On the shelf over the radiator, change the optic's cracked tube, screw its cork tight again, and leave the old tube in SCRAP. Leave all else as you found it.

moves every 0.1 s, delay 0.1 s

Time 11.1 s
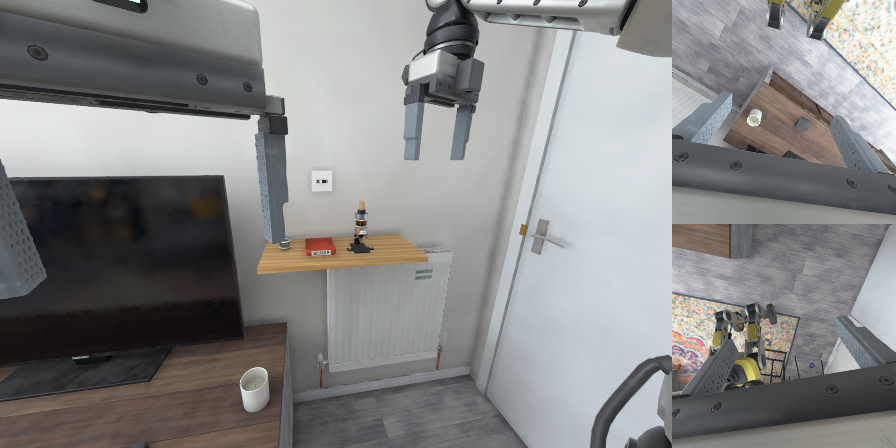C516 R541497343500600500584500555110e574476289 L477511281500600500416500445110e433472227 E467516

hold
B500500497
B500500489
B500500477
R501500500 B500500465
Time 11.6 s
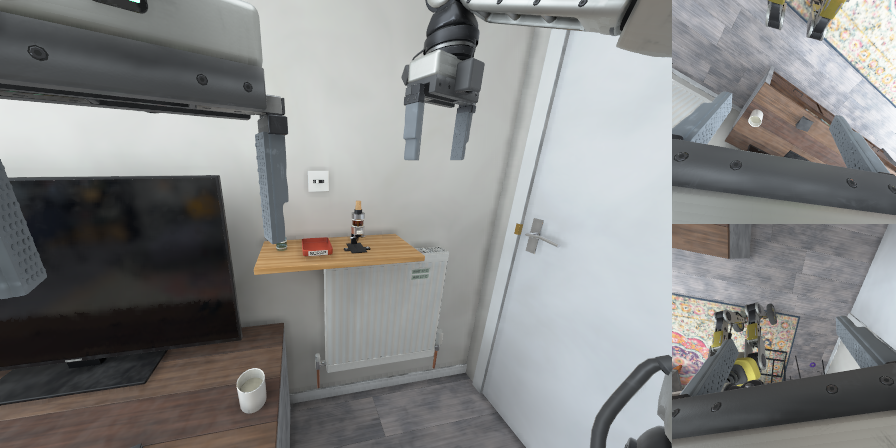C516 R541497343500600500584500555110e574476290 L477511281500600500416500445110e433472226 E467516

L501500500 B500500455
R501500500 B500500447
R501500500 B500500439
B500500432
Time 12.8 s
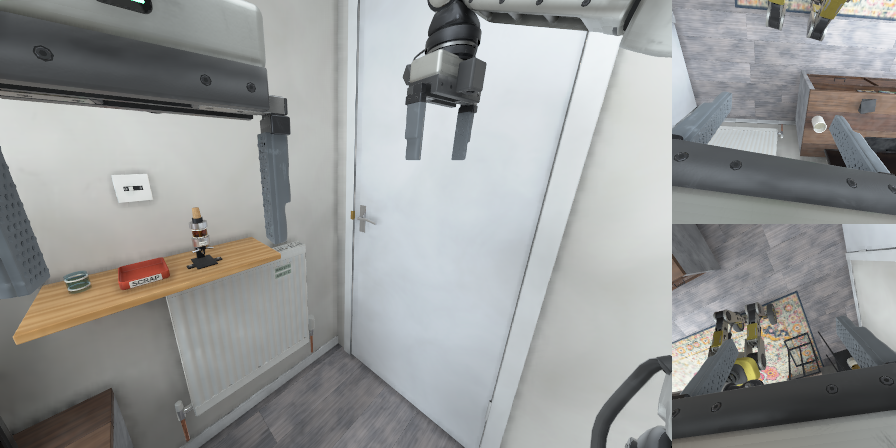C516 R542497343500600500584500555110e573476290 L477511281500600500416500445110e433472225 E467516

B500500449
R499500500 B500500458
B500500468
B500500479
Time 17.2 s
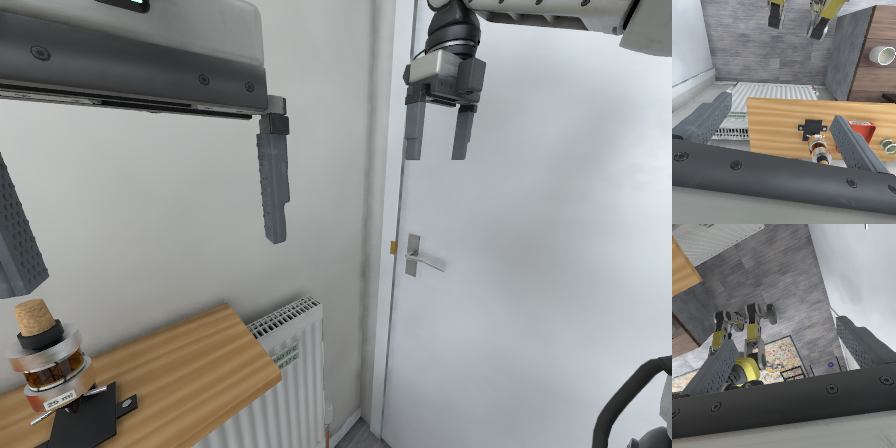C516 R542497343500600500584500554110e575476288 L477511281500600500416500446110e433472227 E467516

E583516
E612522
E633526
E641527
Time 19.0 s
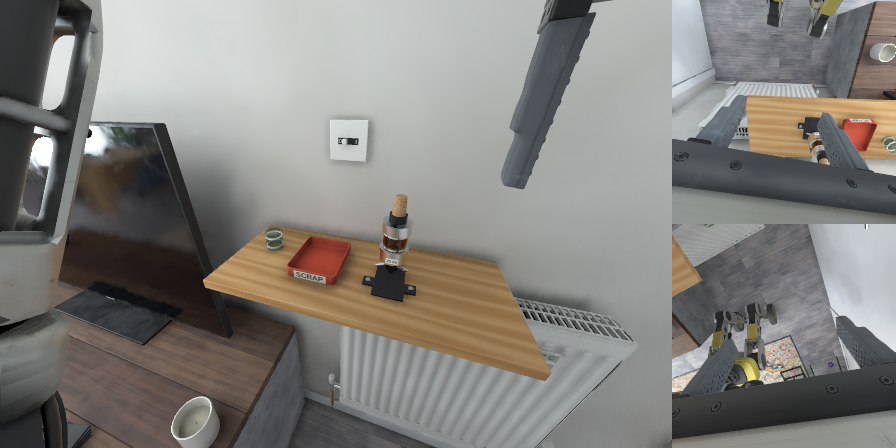C528 R623492248500600500588500453110e591471193 L537507279500600500412500548070e468469290 E528528

L492512551500506500500e490512523
L491512552500506500500e491512520
L491512552500506500500
L492512553501506500500
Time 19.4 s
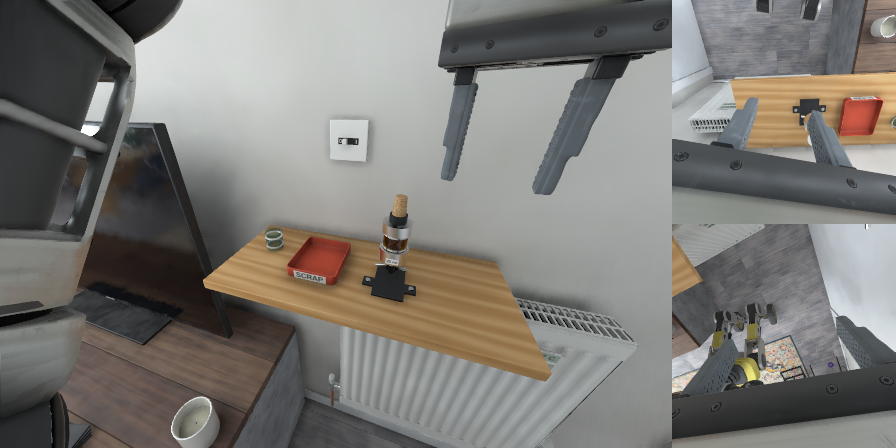C528 R623492248500600500588500453110e591471193 L533512300500600500417500556056e463474300 E528528

L492512553501506500500
L492512552500507500500
L492514550500506500500e500514514
L492517545501505500500
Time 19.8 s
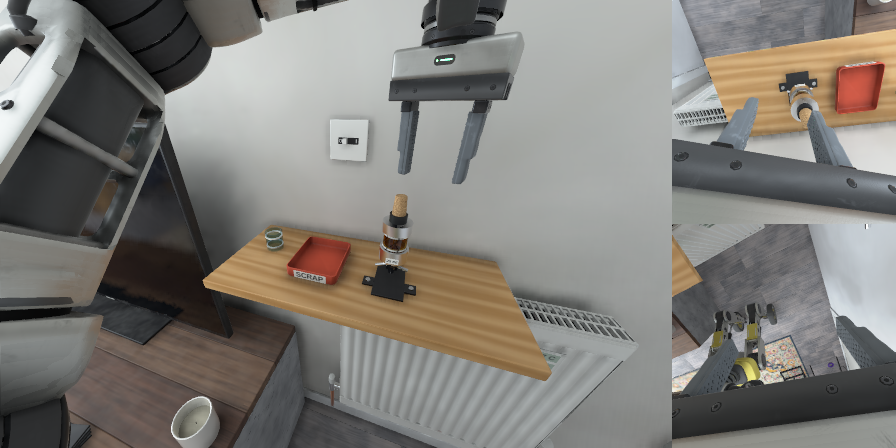C528 R623492248500600500588500453110e591471193 L530517323500600499423501564056e462482309 E528528

L495517529501504500500
L498516514
L500509505
L500503501
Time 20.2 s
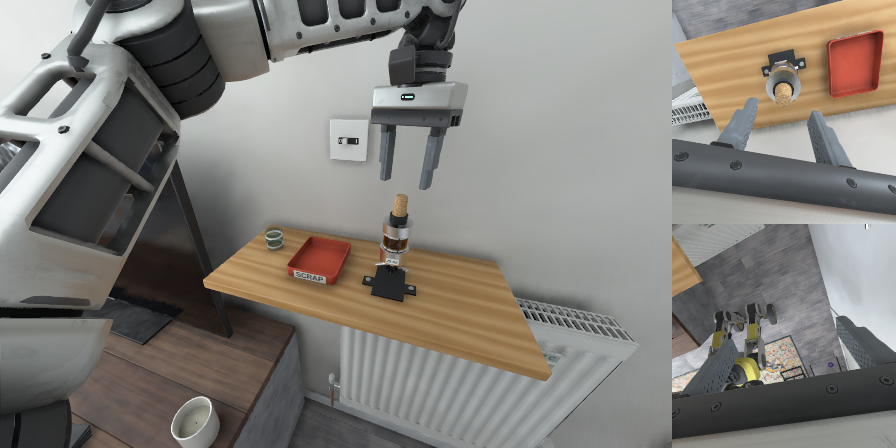C528 R623492248500600500588500453110e591471193 L528525337500600500427500568056e461487314 E528528

hold
hold
L500506499500498500490
L500513498500495500500
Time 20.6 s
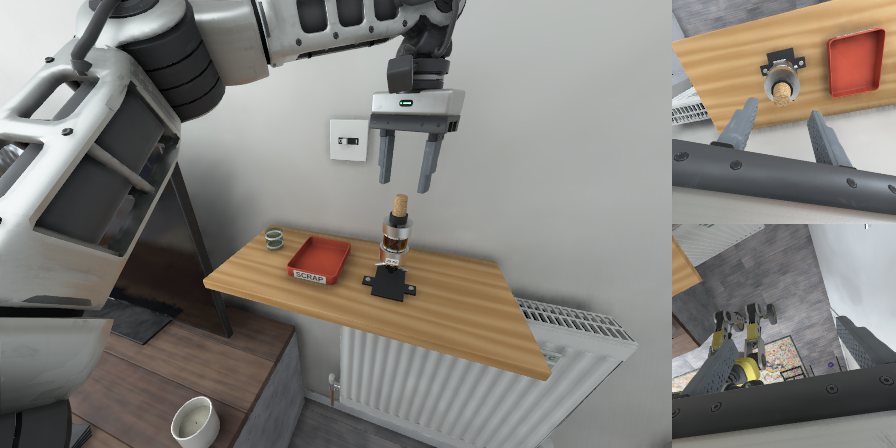C528 R623492248500600500588500453110e591471193 L528526337500600500427500568054e461487314 E528528

L499523497500492500500
L499529496500489500500
L499525496500490500500e494503503
L499517497500494500500e496500501
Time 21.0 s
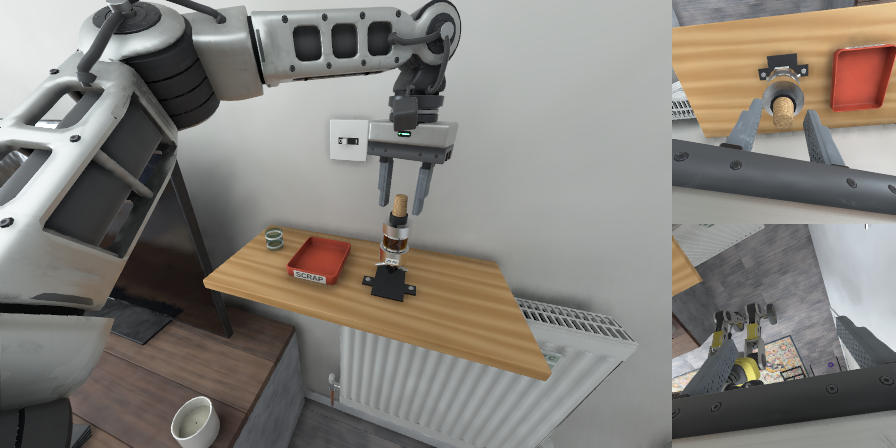C528 R623492248500600500588500453110e591471193 L527536335500600500418500558046e459489316 E528528

L499508498500497500500
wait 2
L500500500500500500460
L500500500500500500460
L500500500500500500460
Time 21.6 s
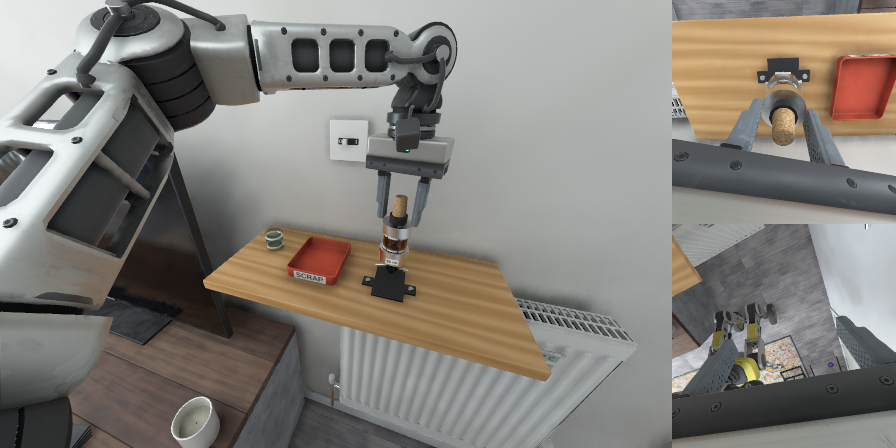C528 R623492248500600500588500453110e591471193 L527539335500600500416500554046e457489316 E528528

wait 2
L500500501500500500490
L500500501500500500490
L500500501500500500490
hold
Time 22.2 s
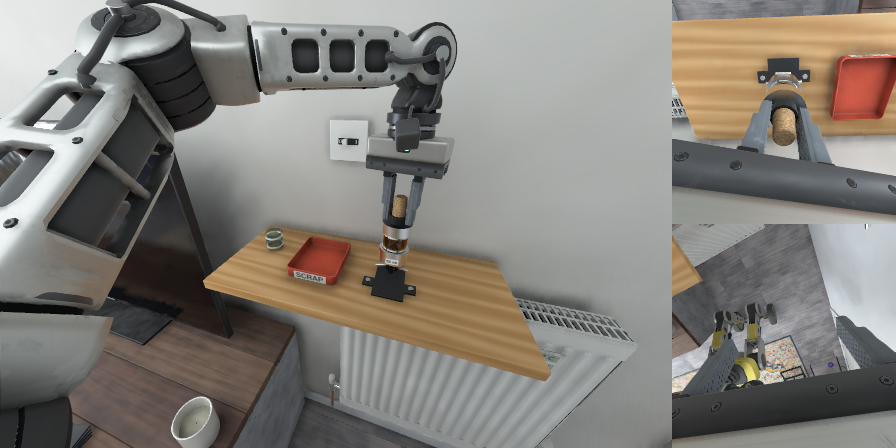C528 R623492248500600500588500453110e591471193 L527539335500600500416500554028e457489316 E528528

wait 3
L500499501500481500500
L500499501500460500500
L500499501500448500500e502489491
L500499501500445500500
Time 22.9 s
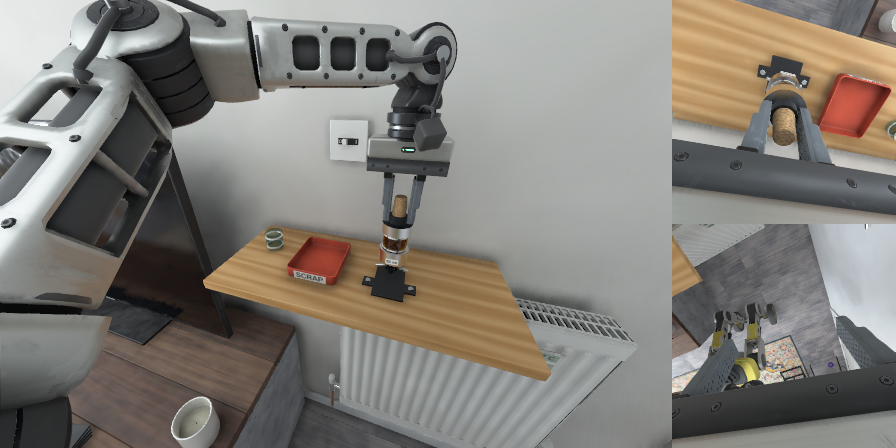C528 R623492248500600500588500453110e591471193 L527539335500600500402500520028e458488315 E528528

L500499501501444500500
L500499501501443500500e503488488
L500499501500443500500e502492492
L499499501501444500500e501496496
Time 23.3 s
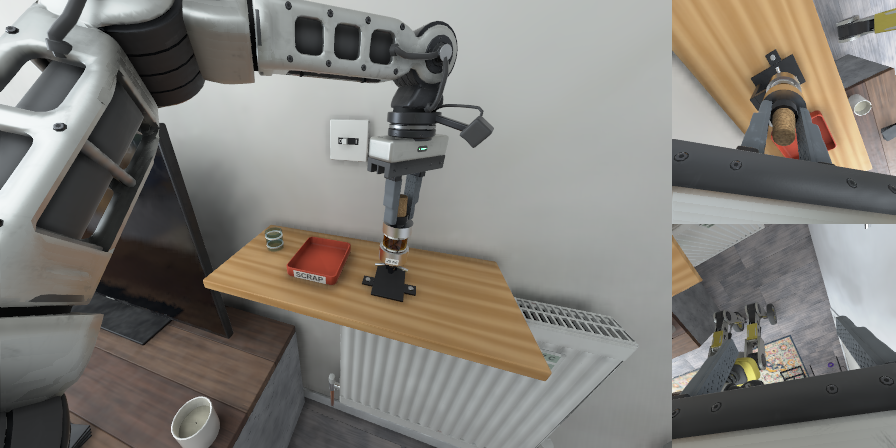C528 R623492248500600500588500453110e591471193 L527539335500600500420500441028e459483311 E528528

L499499501501444500500e500499499
L499499501500444500500e500500500
L499499501500444500500
L499499500500444500500e500499499
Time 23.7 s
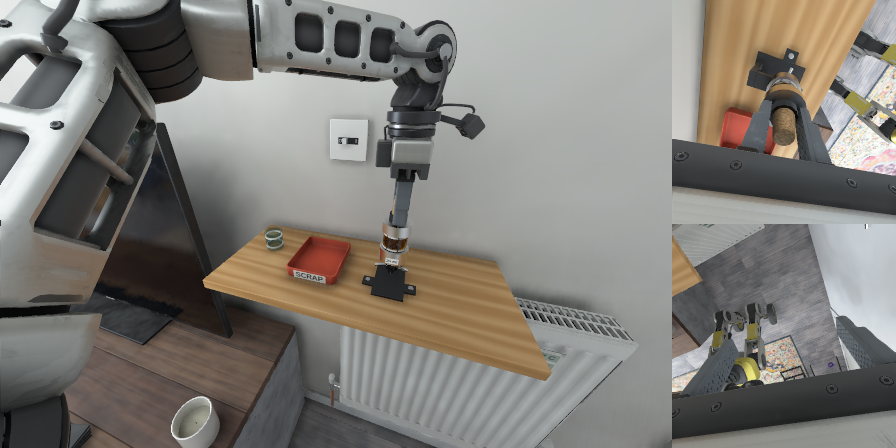C528 R623492248500600500588500453110e591471193 L527539335500600500490500400028e459483310 E528528

L499499500500444500500e500500501
L499499500500445500500e500500501
L499499500500445500500e500501502
L499499500500444500500e501500500
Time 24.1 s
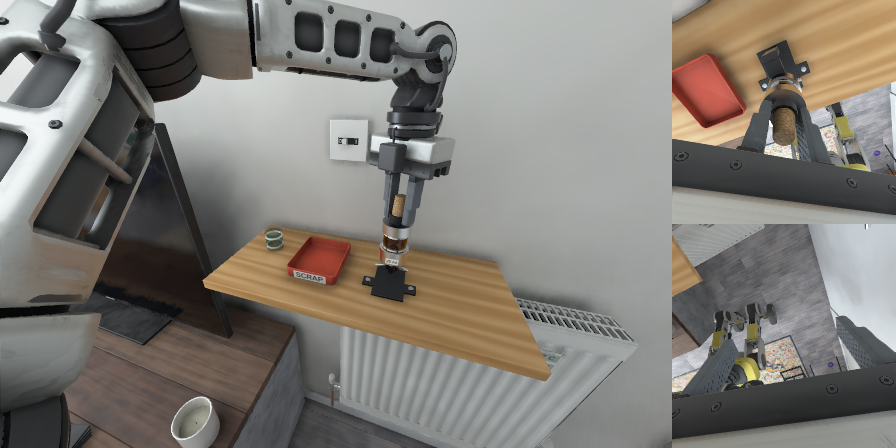C528 R623492248500600500588500453110e591471193 L527539335500600500567500426028e459482310 E528528

L499499500500444500500e501499499
L499499500500444500500e501500500
L500499500500444500500e501499499
L500499500500444500500e501500500
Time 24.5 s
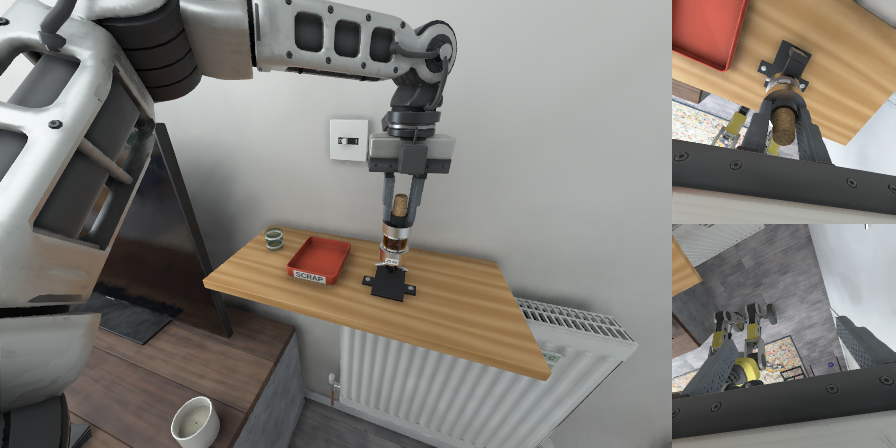C528 R623492248500600500588500453110e591471193 L527539335500600500600500500028e459482310 E528528

L500499500500444500500e500499499
L500499500500445500500e500499499
L500499500500448500500e500500500
L500499500500457500511e499501501
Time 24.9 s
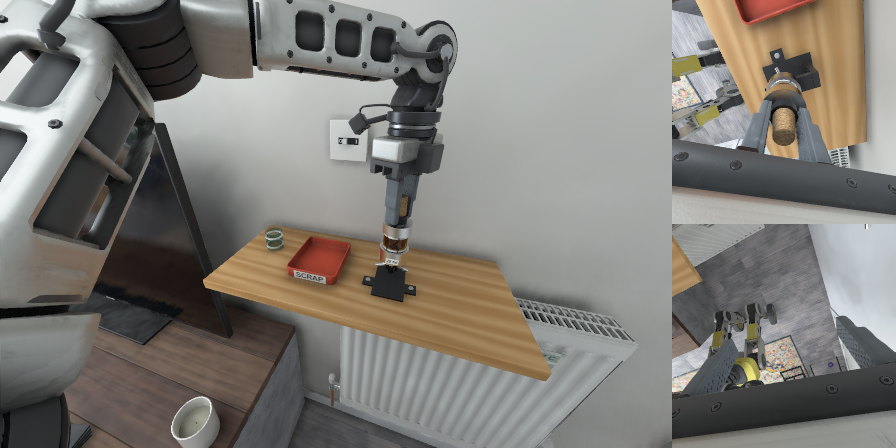C528 R623492248500600500588500453110e591471193 L527539335500600500568500574028e459482310 E528528

L500499500500492500500
L500499500500528500500
L500501500500548500500
L500501500500554500500
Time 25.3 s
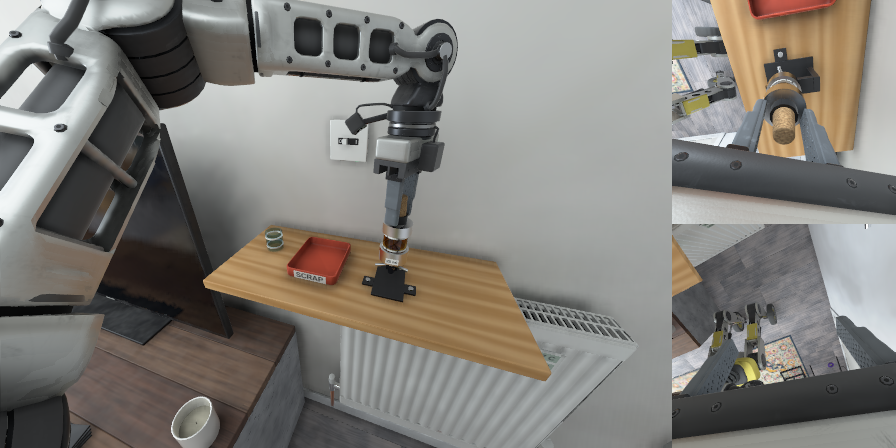C528 R623492248500600500588500453110e591471193 L527539335500600500570500571039e459484312 E528528

L500501500500555500500
L500500500500555500500
L500500500500556500500
L500500500500556500500e500508505
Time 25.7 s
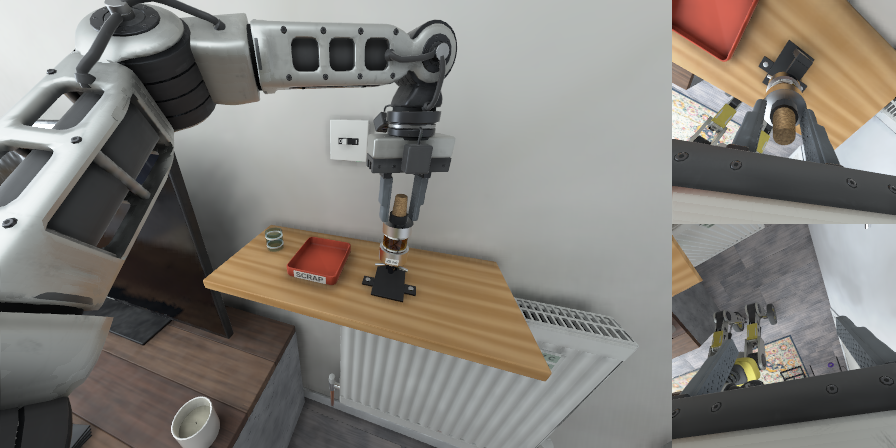C528 R623492248500600500588500453110e591471193 L527539335500600500600500496039e457489316 E528528

L500500500500555500500
L500500499500555501500
L500500500500556500500
L500500500500556500500
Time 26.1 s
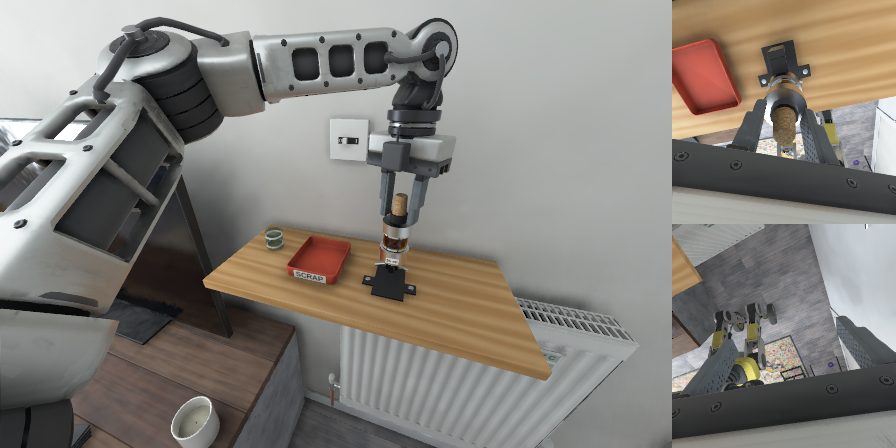C528 R623492248500600500588500453110e591471193 L527538335500600500564500423039e457493319 E528528

L500500500500556500500e500507505
L500500500500555500500
L500500500500555500500
L500501500500556500500
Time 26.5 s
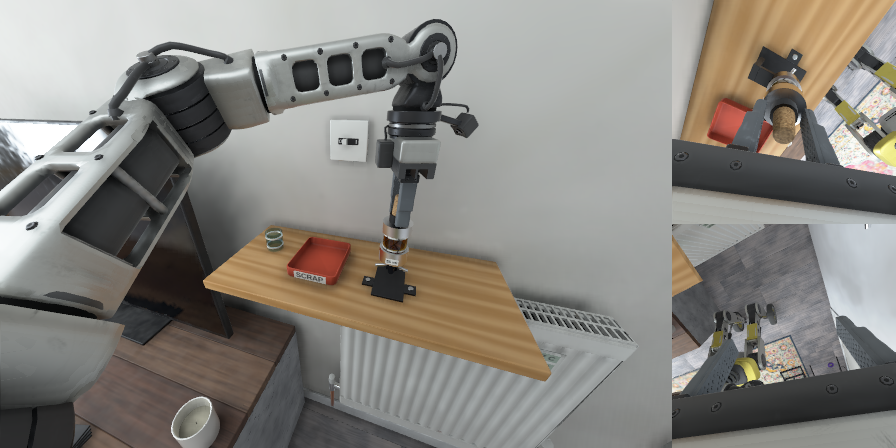C528 R623492248500600500588500453110e591471193 L527539335500600500486500401039e457497321 E528528

L500500500500556500500
L500500500500556500500e500505502
L500500500500555500500
L500500500500555500500
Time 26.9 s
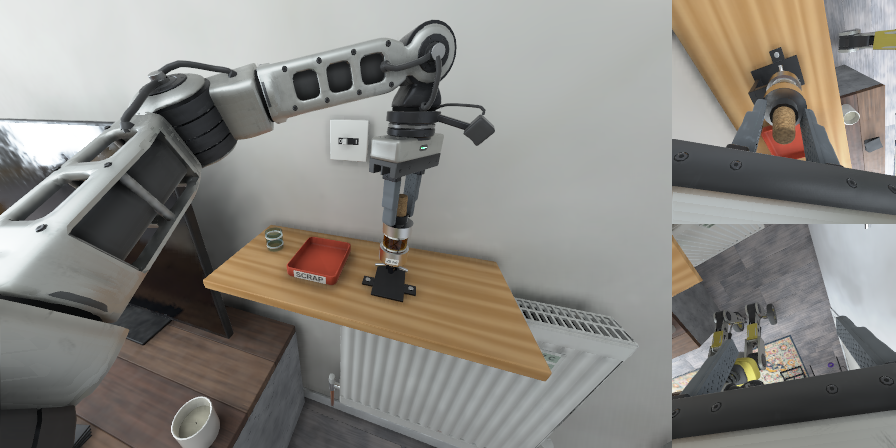C528 R623492248500600500588500453110e591471193 L527539335500600500417500444039e458501323 E528528

L500500500500556501500
L500500500500555500500e501501501
L501500500500552500500e500497499
L500500500500543500461
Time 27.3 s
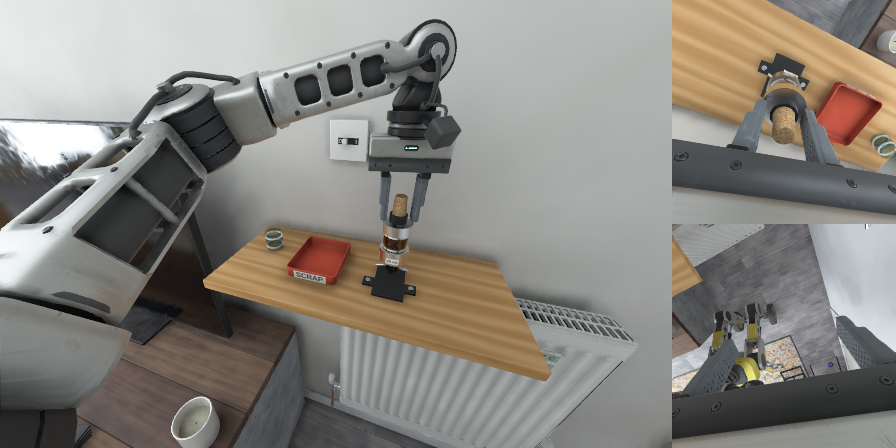C528 R623492248500600500588500453110e591471193 L527539335500600500403500523039e458503324 E528528

L500500500500508500500
L500500500500472500500
L500500500500452500500e499491496
L500500500500446500500
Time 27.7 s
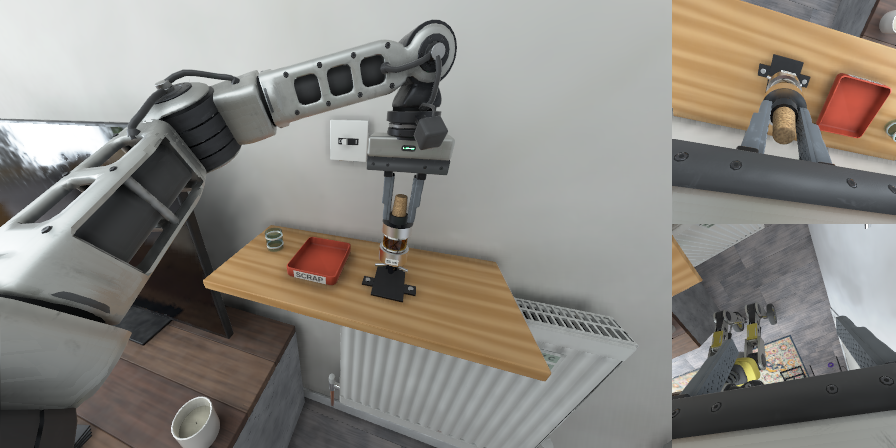C528 R623492248500600500588500453110e591471193 L527539335500600500402500519028e458503324 E528528

L500500500500445500500
L500500500500444500500
L500500500500444500500e499490495
L500500500500444500500
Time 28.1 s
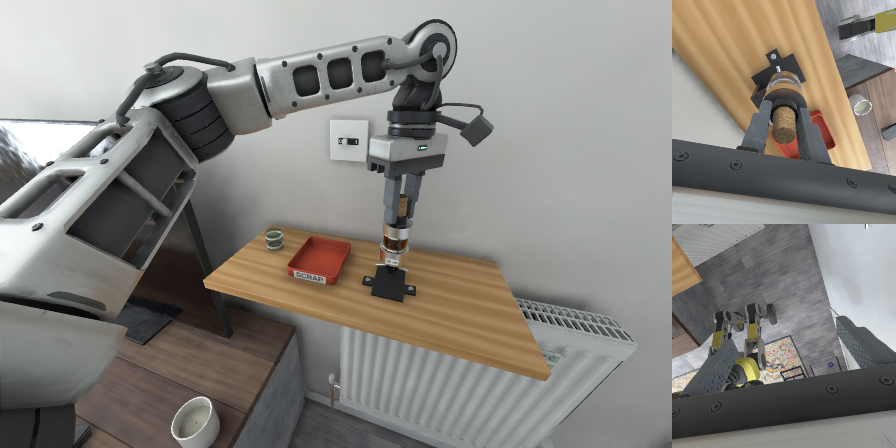C528 R623492248500600500588500453110e591471193 L527539335500600500420500440028e458499322 E528528

L500500500500444500500
L500500500500445500500
L500500500500445500500e500490493
L500500500500444500500
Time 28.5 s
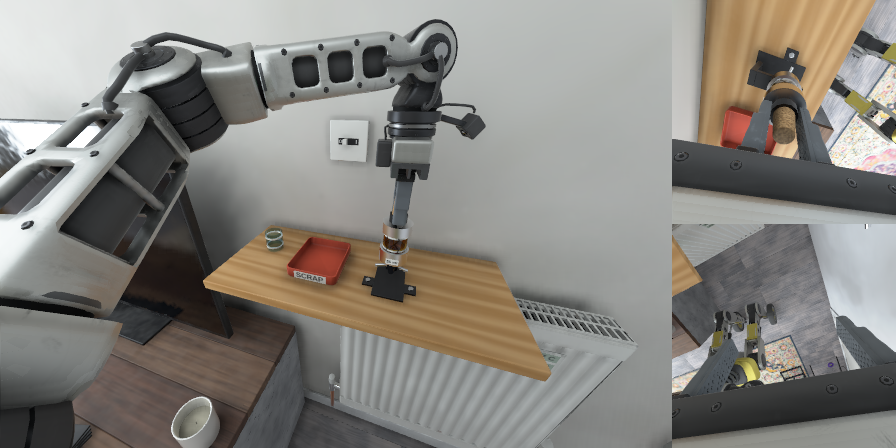C528 R623492248500600500588500453110e591471193 L527539335500600500490500400028e457496320 E528528

L500500500500444500500
L500500500500444500500
L500500500500444500500e501488492
L500500500500445500500
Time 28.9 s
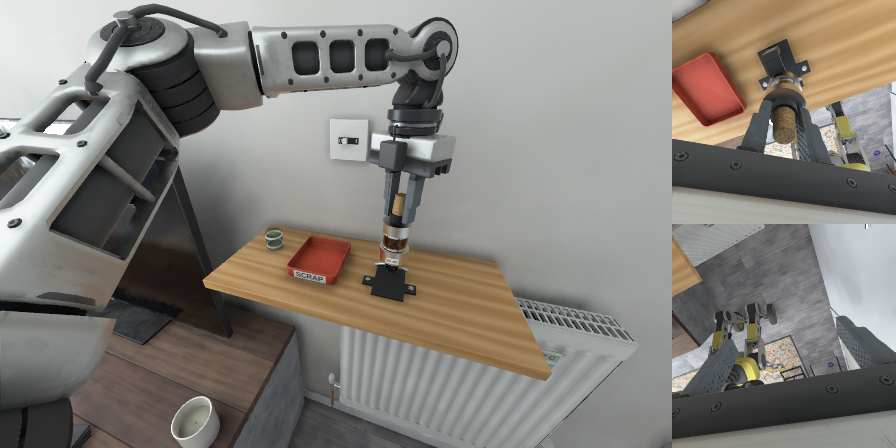C528 R623492248500600500588500453110e591471193 L527538335500600500568500426028e458491317 E528528

L500500500500445500500
L500500500500444500500
L500500500500444500500e502488490
L500500500500444500500
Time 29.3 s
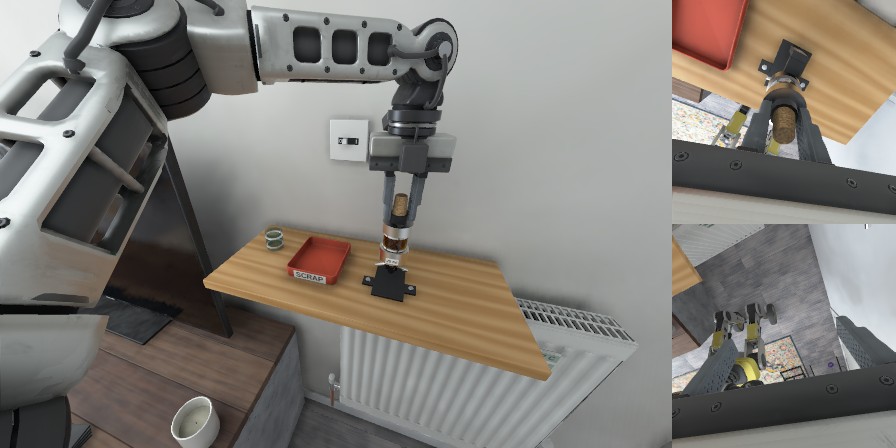C528 R623492248500600500588500453110e591471193 L527538335500600500600500501028e458487314 E528528

L500500500500444500500
L500500500500445500500e502494494
L500500500500448500500
L500500500500455500500e500500500
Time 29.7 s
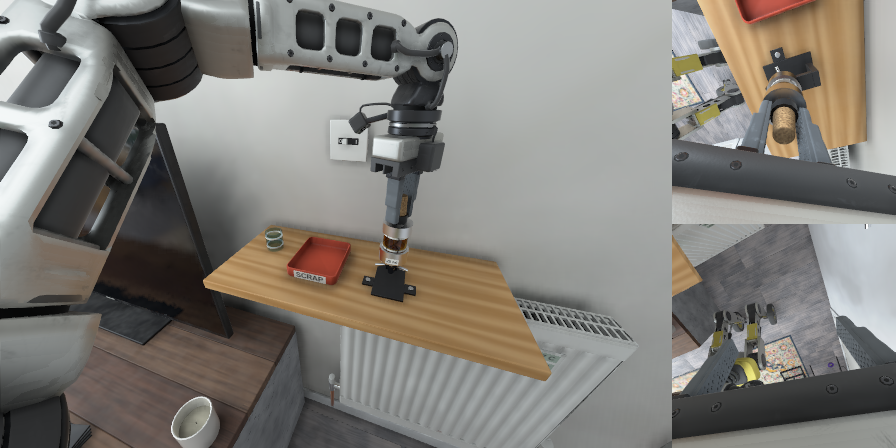C528 R623492248500600500588500453110e591471193 L527538335500600500567500574028e459482310 E528528

L500500500501472500500
hold
hold
L500500500500500500500
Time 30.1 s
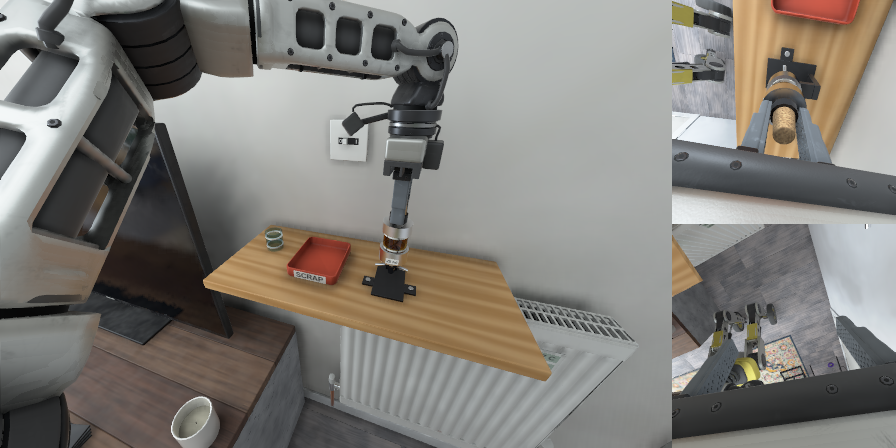C528 R623492248500600500588500453110e591471193 L527538335500600500539500592028e459482310 E528528

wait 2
L500500500500519500511
L500500500500539500500
L500500500500548500500
L500500500500551500500
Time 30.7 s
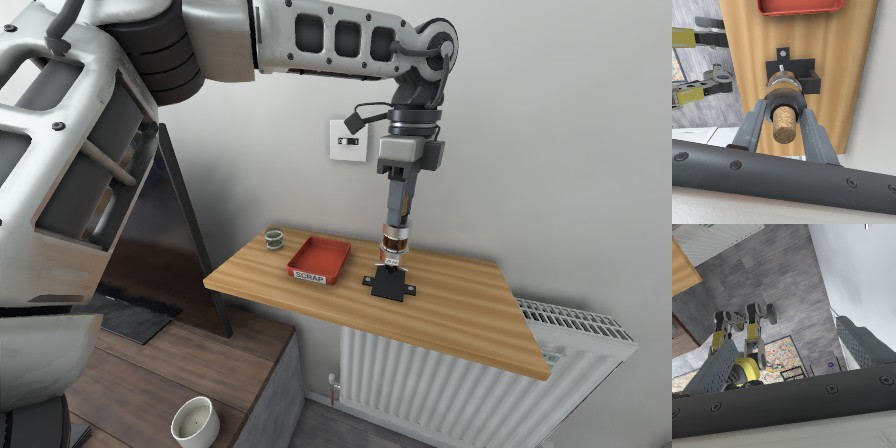C528 R623492248500600500588500453110e591471193 L527538335500600500563500578039e459484312 E528528

L500500500500553500500
L499500501500554500500
L500500501500553500500
L500500500500553500500
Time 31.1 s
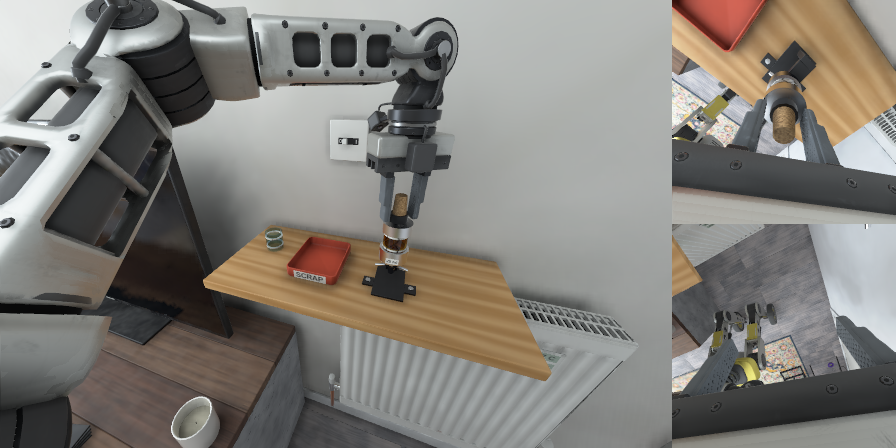C528 R623492248500600500588500453110e591471193 L527538335500600500599500510039e458489316 E528528

L500500500500553500500
L500500500500554500500e499507505
L500501500500554500500
L500501499500553500500
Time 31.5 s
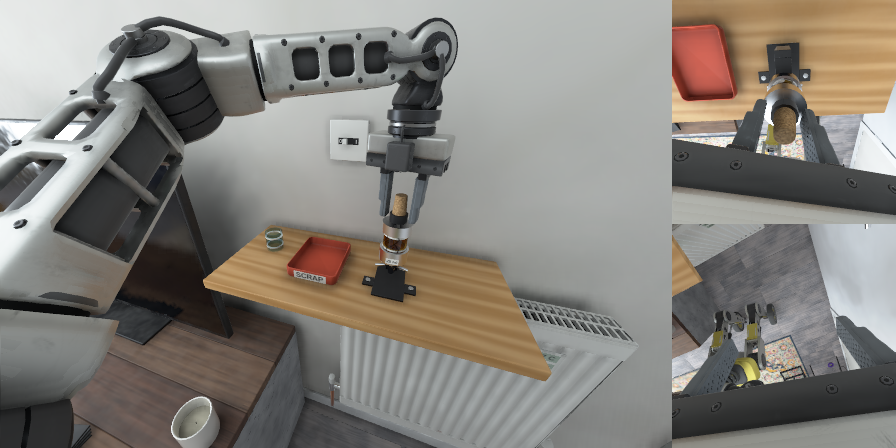C528 R623492248500600500588500453110e591471193 L527538335500600500577500436039e458493319 E528528

L500500500500553500500
L500500500500553500500
L500500500500553500500
L500500500500554500500e501506503
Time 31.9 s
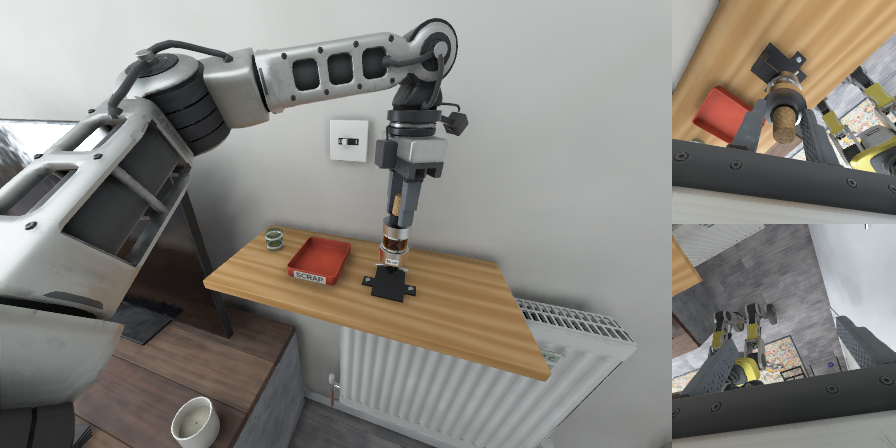C528 R623492248500600500588500453110e591471193 L527539335500600500507500400039e458498321 E528528

L500500500500554500500
L500500500500553500500
L500500500500553500500
L500500500500553500500
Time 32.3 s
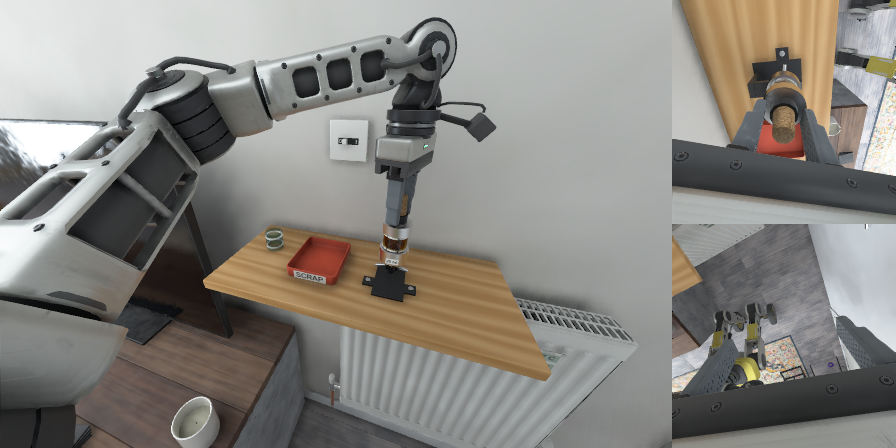C528 R623492248500600500588500453110e591471193 L527538335500600500433500425039e458501323 E528528

L500500500500554501500e502505502
L500500500500554501500
L501500499500553500500e500496498
L500501500500552500500
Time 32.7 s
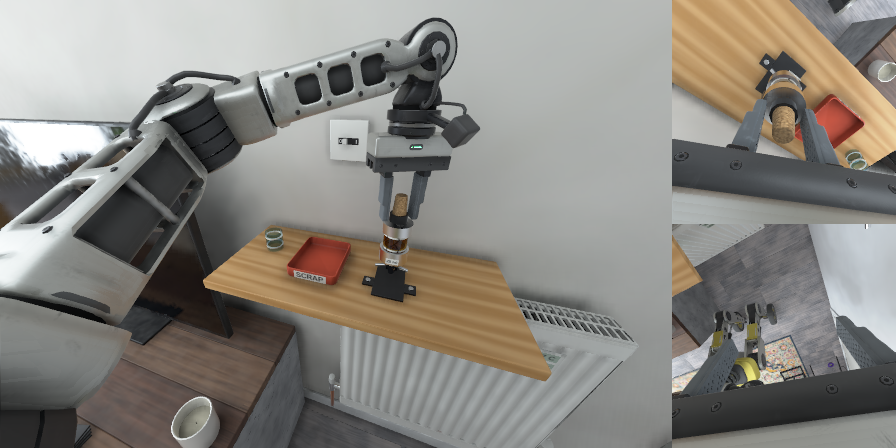C528 R623492248500600500588500453110e591471193 L527538335500600500400500497039e459504324 E528528

L500500500500550500500
L500500500500541500461
L500500500500507500500
L500500500500472500500
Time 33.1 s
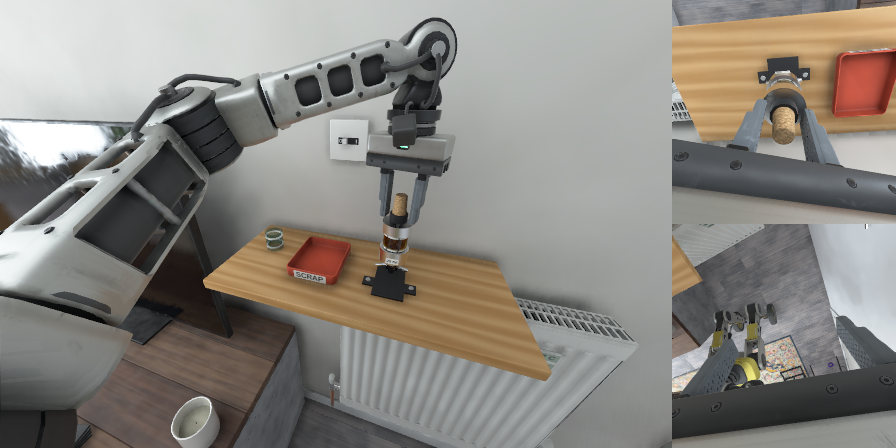C528 R623492248500600500588500453110e591471193 L527538335500600500422500563029e459504324 E528528

L500500500500453500500e499491496
L500500500500446500500
L500500500500444500500
L500500500500444500500
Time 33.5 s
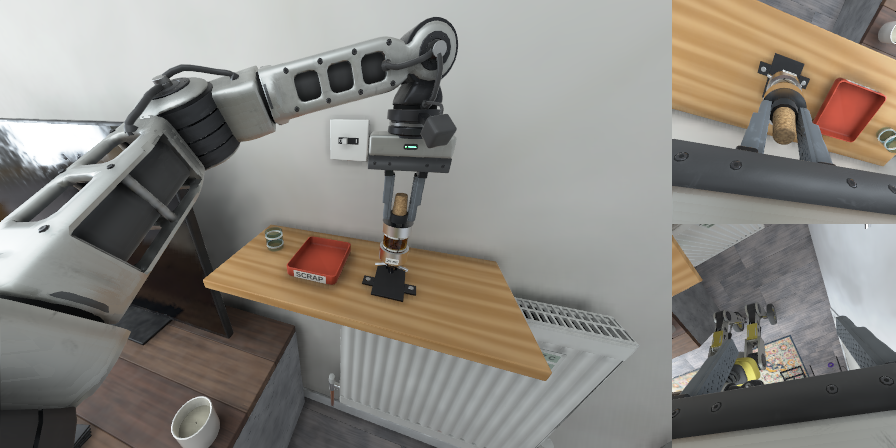C528 R623492248500600500588500453110e591471193 L527538335500600500400500509029e458501323 E528528

L500500500500445500500e498490495
L500500500500445500500
L500500500500444500500
L500500500500444500500
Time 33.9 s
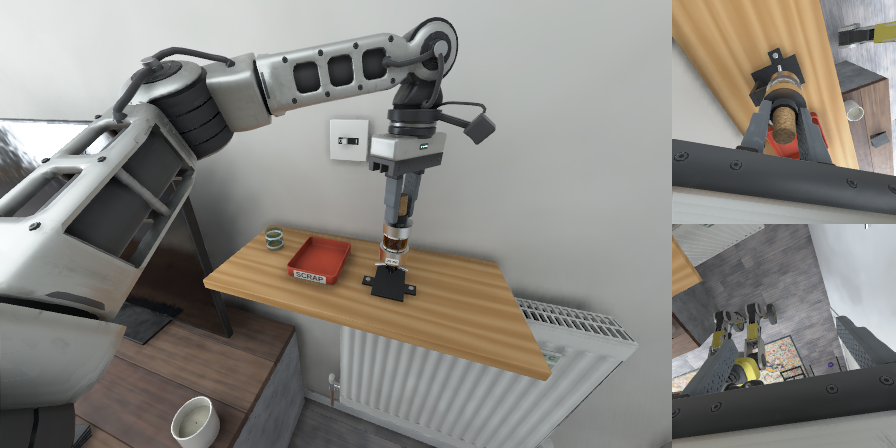C528 R623492248500600500588500453110e591471193 L527538335500600500426500433029e458498322 E528528

L500500500500445500500
L500500500500445500500e499489494
L500500500500444500500
L500500500500444500500
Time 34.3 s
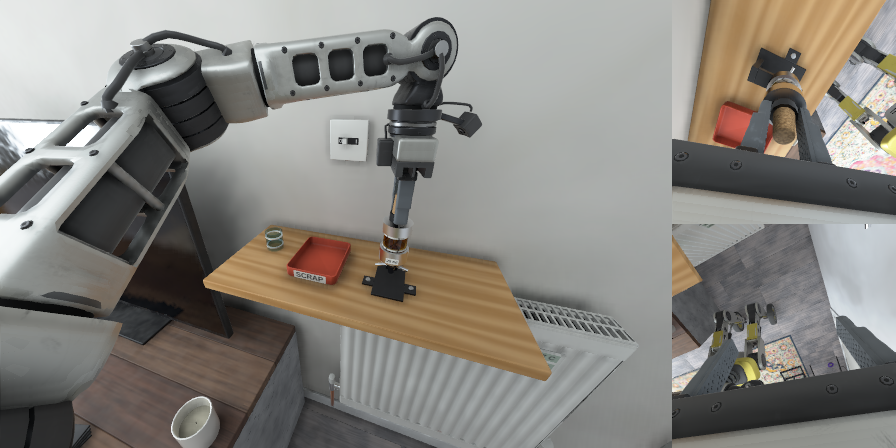C528 R623492248500600500588500453110e591471193 L527538335500600500500500400029e458494320 E528528

L500500500500445500500
L500500500500445500500e500489491
L500500500500444500500
L500500500500444500500
